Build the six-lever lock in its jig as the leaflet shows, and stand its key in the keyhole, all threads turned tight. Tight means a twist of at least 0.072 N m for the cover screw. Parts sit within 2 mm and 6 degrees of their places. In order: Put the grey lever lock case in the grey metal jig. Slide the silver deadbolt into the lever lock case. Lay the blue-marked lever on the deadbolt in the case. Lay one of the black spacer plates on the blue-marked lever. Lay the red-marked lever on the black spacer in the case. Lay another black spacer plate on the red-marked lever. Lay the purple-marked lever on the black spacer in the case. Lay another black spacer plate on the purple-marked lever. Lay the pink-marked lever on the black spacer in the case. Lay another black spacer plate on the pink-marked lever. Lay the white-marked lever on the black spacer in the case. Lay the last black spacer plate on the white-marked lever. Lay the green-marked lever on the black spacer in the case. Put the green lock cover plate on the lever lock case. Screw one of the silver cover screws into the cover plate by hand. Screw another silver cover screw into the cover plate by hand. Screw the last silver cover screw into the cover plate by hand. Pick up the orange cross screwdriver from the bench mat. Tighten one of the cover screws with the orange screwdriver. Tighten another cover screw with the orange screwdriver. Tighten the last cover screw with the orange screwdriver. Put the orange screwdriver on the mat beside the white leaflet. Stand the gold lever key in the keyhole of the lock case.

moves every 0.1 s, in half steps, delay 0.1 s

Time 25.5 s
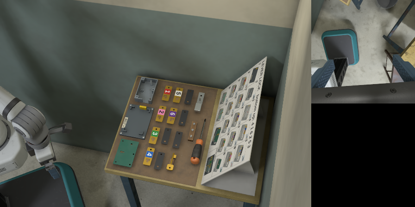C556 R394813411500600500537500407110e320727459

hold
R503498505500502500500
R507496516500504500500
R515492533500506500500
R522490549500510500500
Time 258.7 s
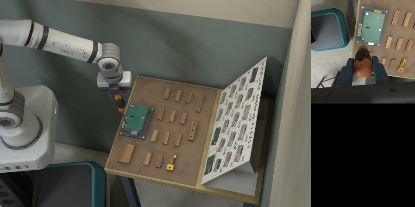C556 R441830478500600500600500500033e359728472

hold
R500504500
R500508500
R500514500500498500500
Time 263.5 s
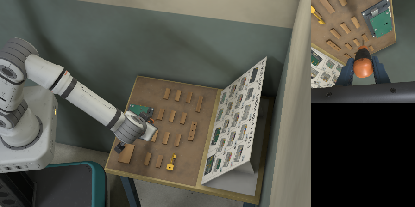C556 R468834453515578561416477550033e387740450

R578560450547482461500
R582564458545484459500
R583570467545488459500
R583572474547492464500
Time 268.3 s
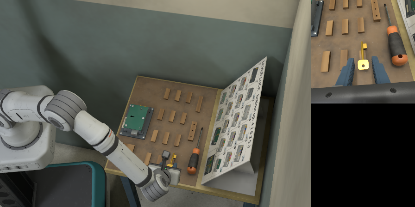C556 R483874435517571568597500475032e413771429

hold
hold
R500510503
R501522506
R501528508501500498500
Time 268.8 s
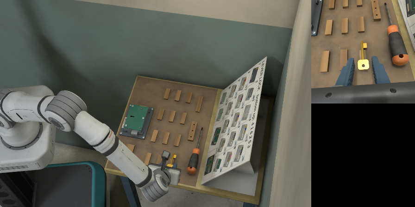C556 R483876435517571568597500475032e414771429

R501528508
R499520507
R501512506
R500506503
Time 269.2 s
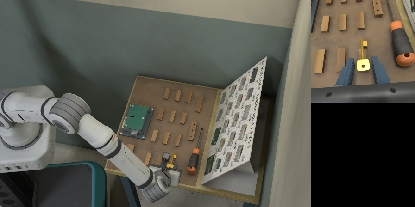C556 R483881437518570569597500475032e416774429

R500504500
R500502500
R500500500500500500487
hold
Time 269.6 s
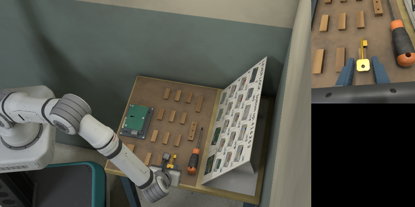C556 R484882437518570569597500475032e416775429

hold
hold
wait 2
R499494502
R499486502
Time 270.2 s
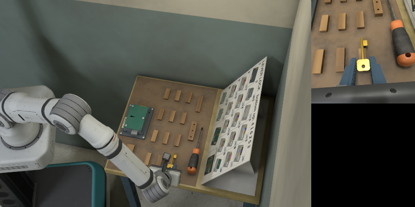C556 R484882437518570569597500475023e416775429

R499470502
R496452505496500502500
R490448515488500503500
R479458532475500506500
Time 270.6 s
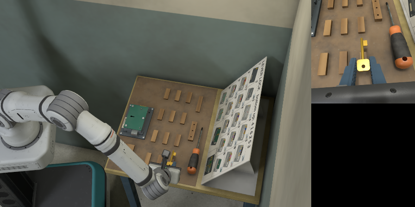C556 R483876437518571568597500475023e414771431

R472470541467500509500
R469478545464500510500
R469482542464500510500
R469482542466498511500
